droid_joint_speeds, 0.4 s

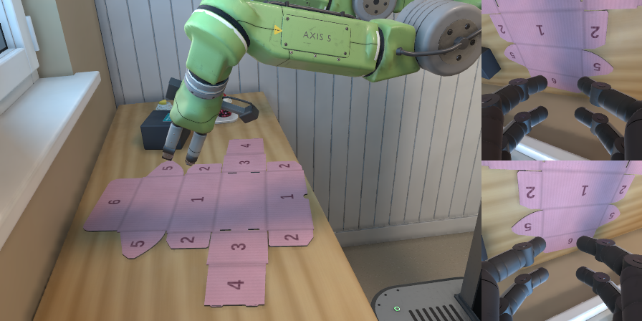R joints 9 4 64 39 56 -99 -63, 669 -182 1015, 43 36 -83, -3 92 39, 30, tips 18 -23 147, 18 23 147, -18 23 147, -18 -23 147. L joints 6 36 24 44 65 -107 -73, 721 138 1015, 29 -48 -83, 31 87 -39, 29, tips 18 23 146, 18 -23 147, -18 -23 147, -18 22 147. Torso joints 785. Base. Camera 684 813 1326, -8 -88 -46, -99 12 -6

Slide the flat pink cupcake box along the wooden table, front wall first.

[0.00, 0.01, -0.07, 0.04, -0.01, 0.03, -0.02, 0.76, 0.000, 0.000, 0.000, 0.000, 0.000, 0.000, 0.000, 0.000, 0.000, 0.000, 0.000, 0.000, 0.00, 0.01, -0.10, 0.07, -0.01, 0.02, -0.02, 0.76, 0.000, 0.000, 0.000, 0.000, 0.000, 0.000, 0.000, 0.000, 0.000, 0.000, 0.000, 0.000, -0.101, 0.000, 0.000, 0.000]
